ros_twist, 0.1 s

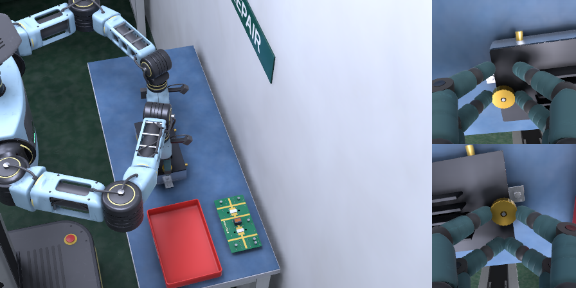R 448 -104 866, 0 0 -100, -13 -99 0, 21, tips 18 -18 130, 19 18 130, -19 7 126, -19 -6 126. L 484 87 866, 0 0 -100, -13 -99 0, 17, tips 19 17 131, 19 -17 131, -19 -20 132, -19 19 132. Base. Camera 254 -1244 2349, 19 61 -77, 96 -26 3

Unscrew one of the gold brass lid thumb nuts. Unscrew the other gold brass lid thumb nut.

right_twist: {linear: {x: 0.009, y: -0.032, z: 0.001}, angular: {x: 0.00, y: 0.00, z: 2.14}}
right_gripper: {position: 0.006}
right_thumb: {thumb_x: 0.000, thumb_y: 0.000, thumb_z: 0.000}
right_index: {index_x: 0.000, index_y: -0.001, index_z: 0.010}
right_middle: {middle_x: 0.000, middle_y: 0.000, middle_z: 0.000}
right_ring: {ring_x: 0.000, ring_y: 0.000, ring_z: 0.000}
left_twist: {linear: {x: -0.011, y: 0.045, z: -0.007}, angular: {x: 0.00, y: 0.00, z: 2.15}}
left_gripper: {position: 0.018}
left_thumb: {thumb_x: 0.000, thumb_y: 0.000, thumb_z: 0.000}
left_index: {index_x: 0.000, index_y: 0.000, index_z: 0.000}
left_middle: {middle_x: 0.000, middle_y: 0.012, middle_z: -0.005}
left_ring: {ring_x: 0.000, ring_y: 0.000, ring_z: 0.000}
cmd_vel: {linear: {x: 0.000, y: 0.000}, angular: {z: 0.00}}
